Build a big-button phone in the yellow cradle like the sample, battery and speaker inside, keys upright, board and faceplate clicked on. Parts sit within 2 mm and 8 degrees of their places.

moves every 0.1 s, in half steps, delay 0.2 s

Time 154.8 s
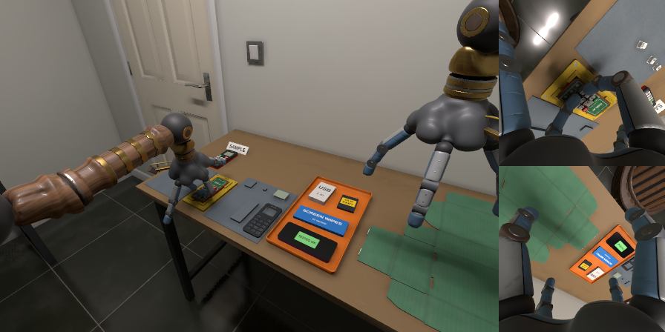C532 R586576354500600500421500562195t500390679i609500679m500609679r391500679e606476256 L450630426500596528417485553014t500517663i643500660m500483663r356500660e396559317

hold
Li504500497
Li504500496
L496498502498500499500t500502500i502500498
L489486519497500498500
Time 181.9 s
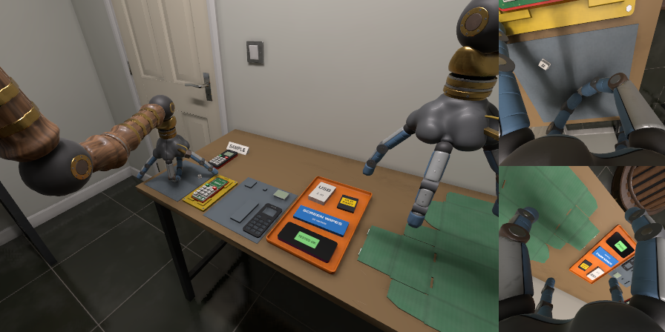C532 R586576354500600500421500561195t500390679i609500679m500609679r391500679e606476255 L425634453500600500504500400006t500512664i646500658m500487664r355500658e410556350

Li498500502r501500501
L498496499
L500474497501502498500
L502452494501510498500
L514458480504536501500
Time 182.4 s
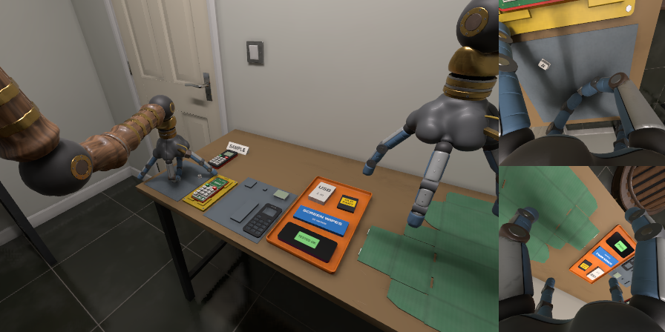C532 R586576354500600500421500562195t500390679i609500679m500609679r391500679e606476255 L425634453500600500504500400007t500513663i642500661m500487663r356500660e410556350

L525476464508566503500
L532490454509582504500
L535498454508586506500
L535502454508586506500
L534500456510584507500
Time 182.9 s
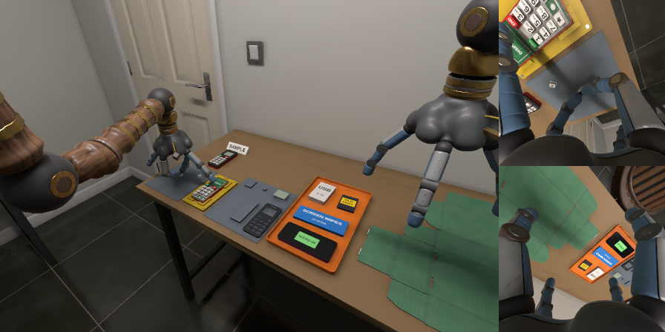C532 R586576354500600500421500561195t500390679i609500679m500609679r391500679e606476255 L431626446500600507454506411007t500513663i642500661m500487663r357500660e407558341

L535500454510586510500
L535500454509586511500
L534500456510584514500
L532500454508584516500
L534502453508584516500
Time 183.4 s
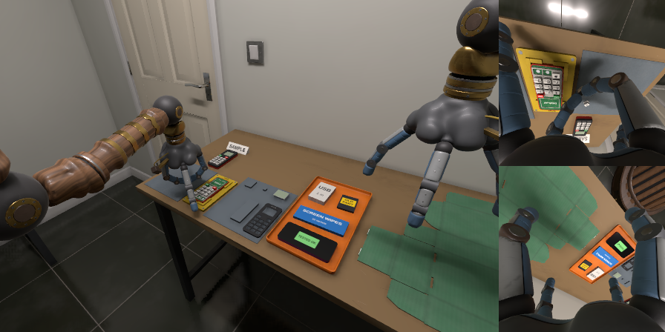C532 R586576354500600500421500561195t500390679i609500679m500609679r391500679e606476256 L441626434499599516403503474007t500513663i642500661m500487663r357500660e402559327

L534502456508582516500
L531506460508574516500
L523512467507560515500
L513512482504534508500
L502508494
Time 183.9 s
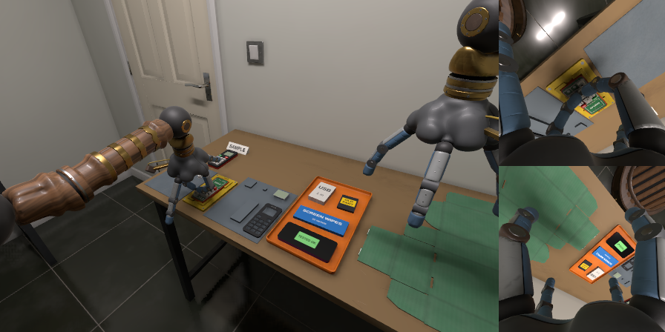C532 R586576354500600500421500561195t500390679i609500679m500609679r391500679e606476256 L451627422499597525413487547007t500513663i642500661m500487663r357500660e396559317

L497504500
hold
hold
L498498499500500500500
hold
L496502499
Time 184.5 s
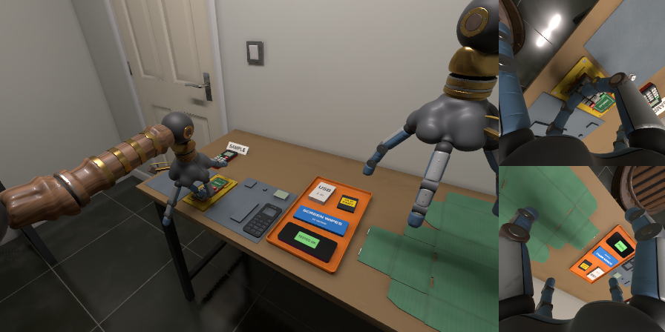C532 R586576354500600500421500561195t500390679i609500679m500609679r391500679e606476256 L452629421499597526418485555007t500513663i642500661m500487663r357500660e395558315

L496506499
L496506499
L497504500
L498502499
hold
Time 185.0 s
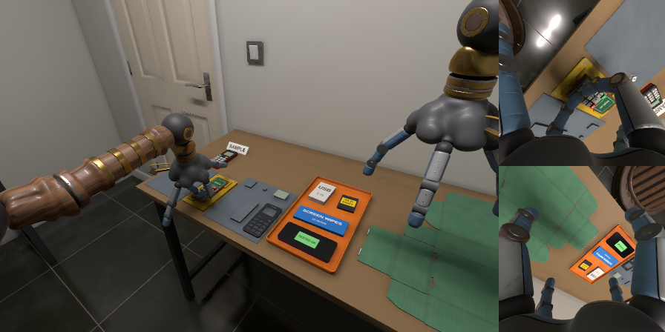C532 R586576354500600500421500561195t500390679i609500679m500609679r391500679e606476256 L452629421499597526418484555007t500513663i642500661m500487663r357500660e395558315

L498500496
L499500494
L498500496
hold
Lt500500499m500501500
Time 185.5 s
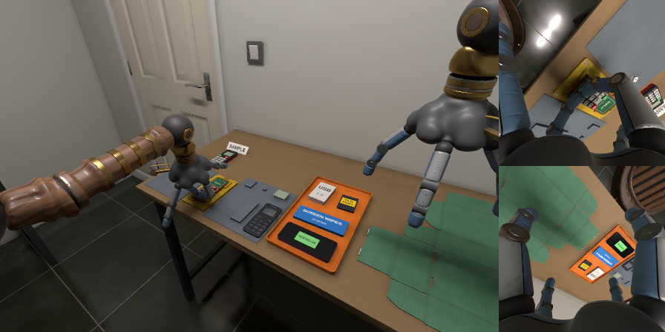C532 R586576354500600500421500561195t500390679i609500679m500609679r391500679e606476256 L452630420499597526418484555007t500513663i642500661m500487663r357500660e394558315

Lt500501500m500499500
Lt500502500m500498500
Lt500503501m500497500
Lt500504500i502500498m500496500r499500499
L498500499i503500497r498500498
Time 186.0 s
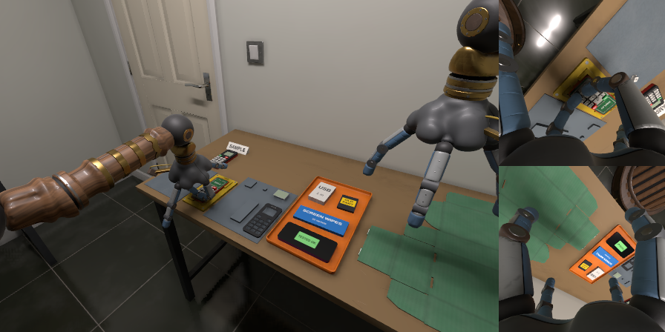C532 R586576354500600500421500561195t500390679i609500679m500609679r391500679e606476256 L452630420499597526418484555008t500514663i642500661m500486663r357500660e394558315

Li504500497m500499500
Lr497500497
hold
Lr496500496
hold
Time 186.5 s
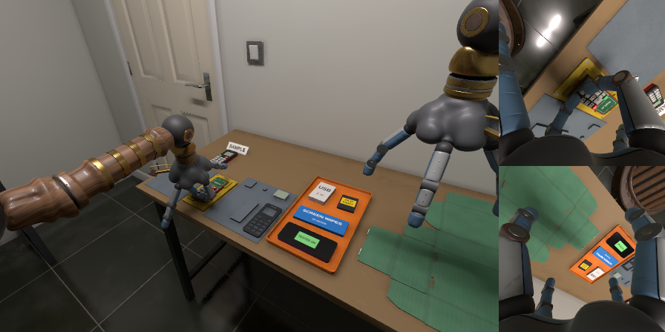C532 R586576354500600500421500561195t500390679i609500679m500609679r391500679e606476256 L452630420499597526418484555015t500518663i646500658m500483663r357500660e394558315

hold
L496486509499482494500r495500496
L492476521495462489500
L491482533493442485500r497500497
L490494542493428483500
L489500544490420483500
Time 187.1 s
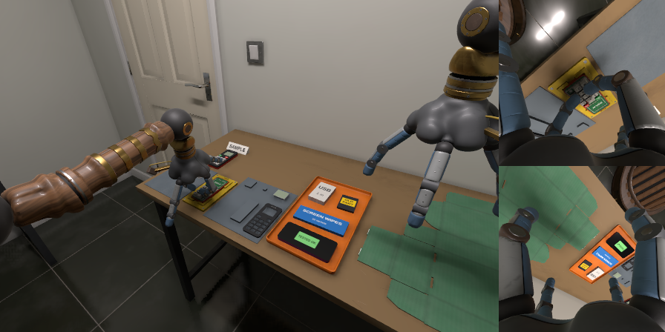C532 R586576354500600500421500562195t500390679i609500679m500609679r391500679e606476256 L451627423499597524408490538015t500518663i646500658m500483663r354500657e396559317

L486500544490420483500
L489498544492420484500
L489498544492418487500
L489498544491418489500
L489500544491420489500
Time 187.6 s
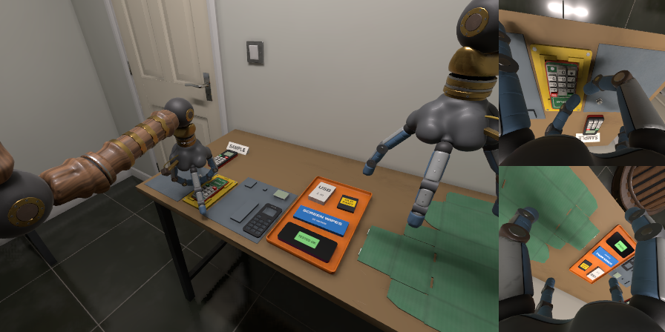C532 R586576354500600500421500561195t500390679i609500679m500609679r391500679e606476256 L449627434500599516404504471015t500518663i646500658m500483663r354500657e403559328

L488500545491420491500
L488500545492418494500
L489498544492418494500
L488498541492420494500
L488498538492426497500
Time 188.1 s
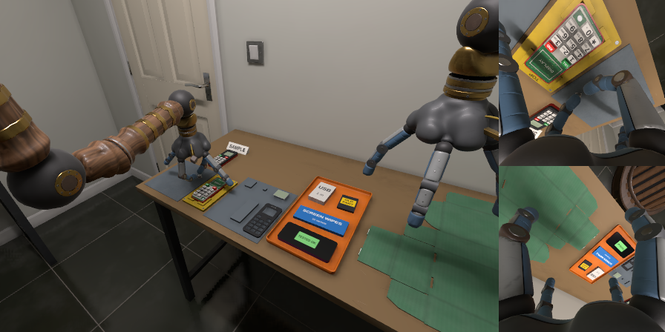C532 R586576354500600500421500561195t500390679i609500679m500609679r391500679e606476255 L446628447499600506461505408015t500518663i646500658m500483663r354500657e410557343

L491500533494438498500
L496498519496462499500
L497498508498484499500
L497498500
hold
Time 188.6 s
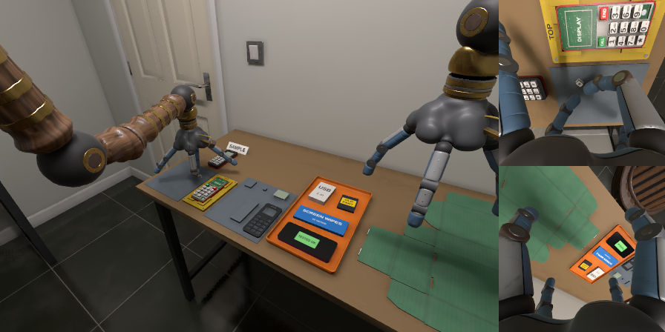C532 R586576354500600500421500561195t500390679i609500679m500609679r391500679e606476255 L444628455500600499515500401015t500518663i646500658m500483663r354500657e415554355

hold
hold
L504516501
L507532500
L506532499
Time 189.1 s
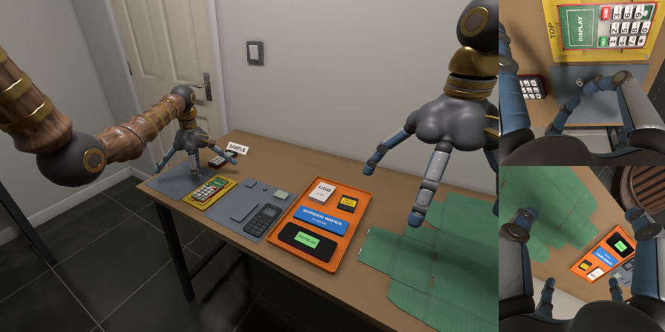C532 R586576354500600500421500562195t500390679i609500679m500609679r391500679e606476255 L444628455500600500515500401015t500518663i646500658m500483663r354500657e415554355

L503524500502500501500
L500512500
hold
hold
Lt500495500m500505500
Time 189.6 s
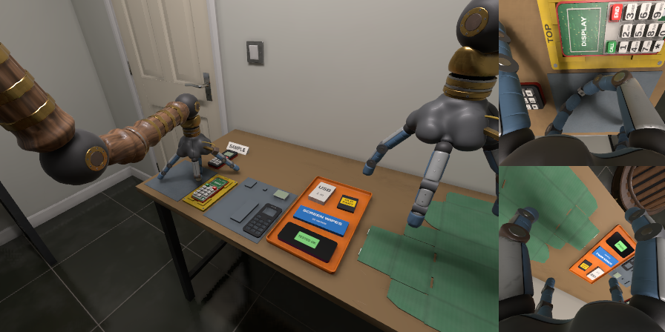C532 R586576354500600500421500561195t500390679i609500679m500609679r391500679e606476255 L446635456500600500515500401015t500518663i646500658m500483663r354500657e416554356

hold
Lt500495500m500506500
Lt500495500m500506500
Lt500495500m500506500
Lt500499499m500502498r501500501
Li499500501r502500502
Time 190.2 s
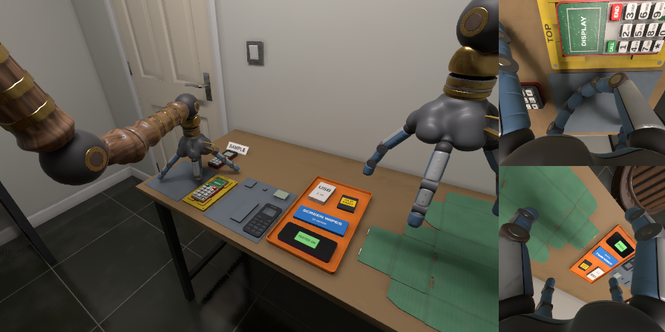C532 R586576354500600500421500561195t500390679i609500679m500609679r391500679e606476255 L446634456500600500515500401003t500512663i646500658m500489664r354500657e416554355

Lr503500503
Li498500501r503500503
Li498500501
hold
L498486499i499500501m500501499
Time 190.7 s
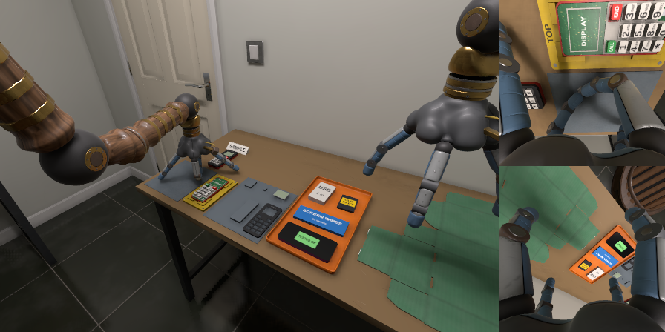C532 R586576354500600500421500561195t500390679i609500679m500609679r391500679e606476255 L446634455500600500515500401003t500512663i645500659m500489663r355500659e416554355

L498464499
L502456484501510496500
L509466457503526492500
L514482424506542487500
L521492402509554484500
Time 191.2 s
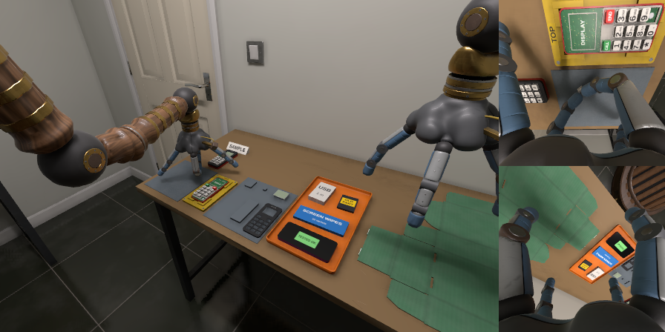C532 R586576354500600500421500561195t500390679i609500679m500609679r391500679e606476255 L446628454501600501512501401003t500512663i642500660m500489663r357500660e415555354

L522498390511562481500
L523502389514564480500
L521508402514556483500
L516514426511542488500
L511514454507526493500
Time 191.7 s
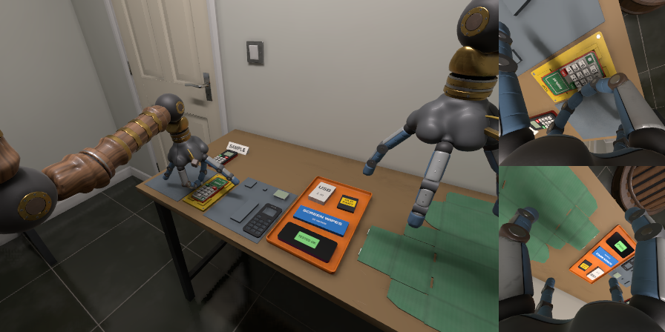C532 R586576354500600500421500561195t500390679i609500679m500609679r391500679e606476255 L452626429517598506464512408003t500512663i642500661m500489663r357500660e402559328

L504512481503512495500
hold
L497502500
hold
hold
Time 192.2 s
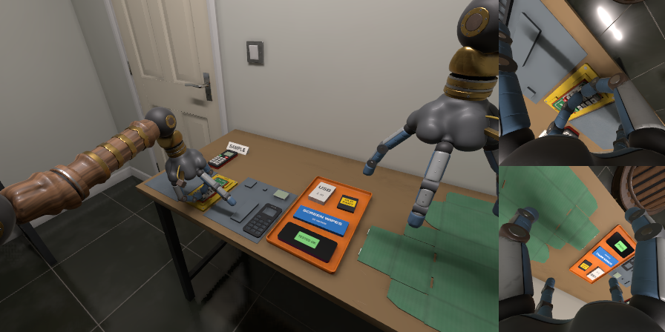C532 R586576354500600500421500562195t500390679i609500679m500609679r391500679e606476256 L455629419524597508445521419003t500512663i642500661m500489663r357500661e396559317

L497502498
L498504496
L500506497500498500500
L498504499
L497502500
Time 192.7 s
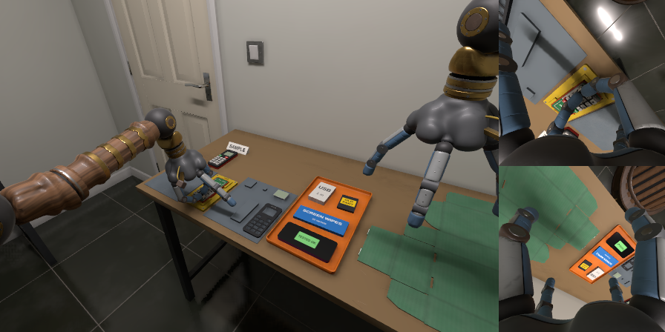C532 R586576354500600500421500561195t500390679i609500679m500609679r391500679e606476256 L455629418524597508446521419003t500512663i642500661m500489663r357500661e396559317

L496502499
L494500498
L492500497
hold
hold
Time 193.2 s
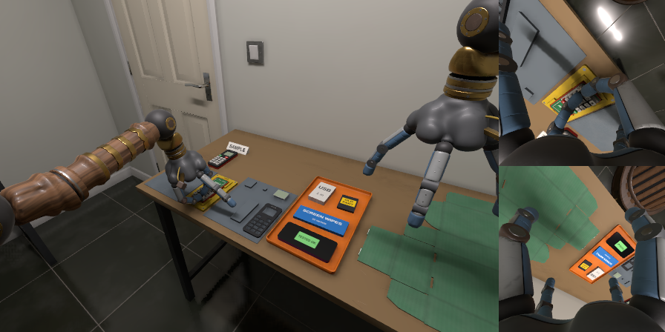C532 R586576354500600500421500561195t500390679i609500679m500609679r391500679e606476256 L455630418524597508446521418003t500512663i642500661m500489663r357500661e396559317

Lt500499500m500501500
Lt500501500m500499500
Lt500502500
Lt500503500m500497500
L497500500t500505500i502500498m500495500r498500499
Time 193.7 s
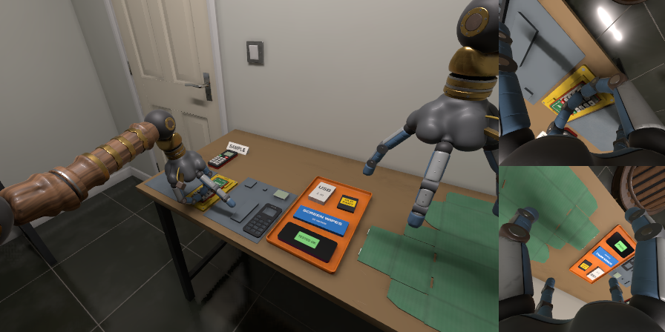C532 R586576354500600500421500561195t500390679i609500679m500609679r391500679e606476256 L455630418524597508446521418004t500512663i642500661m500488663r357500661e396559316

Li503500498r498500498
Li503500497r498500498
Lr498500498
Li501500499r496500496
hold
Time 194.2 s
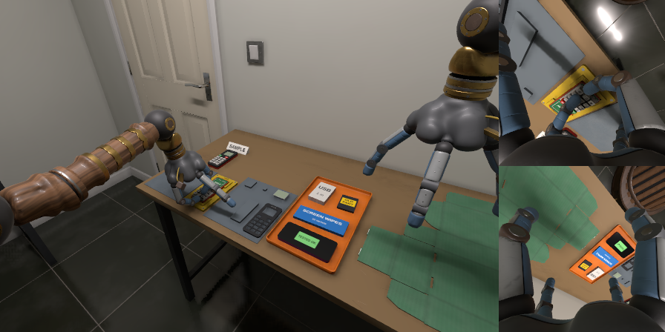C532 R586576354500600500421500561195t500390679i609500679m500609679r391500679e606476256 L455630418524597508446521418014t500517663i645500659m500483663r358500661e396559316

hold
L517486500496488502500t500505500m500495500r495500496
L540474502492472501500t500510500m500489500
L570480505488456504500t500512500m500487500r497500497
L591492506484442506500
L600498507483436507500
